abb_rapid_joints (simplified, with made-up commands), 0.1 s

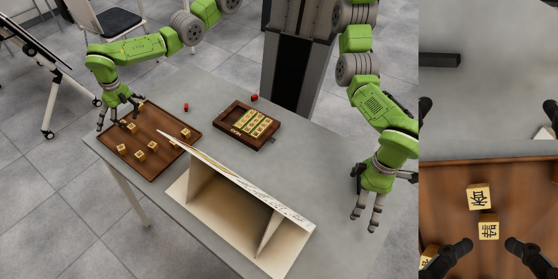R joints 22 20 38 42 136 125 -56, 570 -392 66, 0 0 -100, -99 17 0, 126, tips 18 -100 131, 18 104 128, -18 25 146, -18 -24 147. L joints 28 -2 48 61 129 137 -66, 473 406 63, 0 -1 -100, 97 25 0, 126, tips 18 99 131, 18 -103 128, -18 -68 146, -18 68 146. Torso joints 771. Base. Camera 986 283 782, -51 -38 -77, -53 85 -6
T_ROB_R: MoveAbsJ [21.8,19.8,38.0,42.4,136.5,124.8,-55.6], v10, fine, tool0;
T_ROB_R: g_MoveTo 126.1;
T_ROB_R: Set_thumb [18.4,-99.5,131.2];
T_ROB_R: Set_index [18.4,104.0,127.7];
T_ROB_R: Set_middle [-18.4,24.8,146.3];
T_ROB_R: Set_ring [-18.4,-24.3,146.7];
T_ROB_L: MoveAbsJ [28.3,-1.6,48.0,60.8,128.5,137.1,-65.5], v10, fine, tool0;
T_ROB_L: g_MoveTo 126.1;
T_ROB_L: Set_thumb [18.4,98.7,130.9];
T_ROB_L: Set_index [18.4,-103.5,128.2];
T_ROB_L: Set_middle [-18.4,-67.6,146.5];
T_ROB_L: Set_ring [-18.4,67.5,146.4];
Set_torso [771.3];
Set_base [0.0,0.0,0.0];

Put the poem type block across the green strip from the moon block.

T_ROB_R: MoveAbsJ [21.8,19.9,37.6,42.4,136.7,124.3,-55.3], v20, fine, tool0;
T_ROB_R: Set_thumb [18.4,-99.5,131.3];
T_ROB_R: Set_index [18.4,103.8,127.9];
T_ROB_R: Set_middle [-18.4,24.9,146.2];
T_ROB_R: Set_ring [-18.4,-24.2,146.7];
T_ROB_L: MoveAbsJ [28.2,-1.7,48.0,60.9,128.5,137.0,-65.3], v10, fine, tool0;
T_ROB_L: Set_thumb [18.4,98.9,131.2];
T_ROB_L: Set_index [18.4,-103.2,128.3];
T_ROB_L: Set_middle [-18.4,-67.8,146.3];
T_ROB_L: Set_ring [-18.4,66.6,146.5];
Set_base [0.1,0.0,0.0];
